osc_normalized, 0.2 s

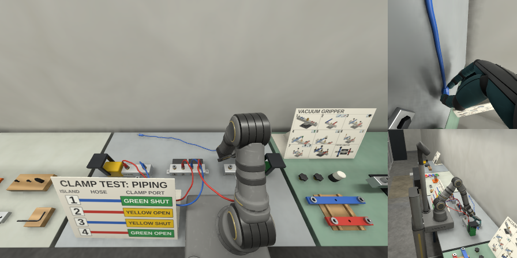R 404 -147 15, -25 -69 -68, 94 -35 0, 7, tips 13 25 104, 13 53 104, 5 37 61. Base. Camera 18 158 700, 66 0 -75, -1 -100 0

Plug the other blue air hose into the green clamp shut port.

[-0.002, 0.001, -0.008, 0.000, 0.000, 0.000, 0.92, 0.000, 0.010, 0.003, -0.001, -0.017, 0.002, -0.002, 0.000, -0.012, 0.000, 0.000, 0.000]
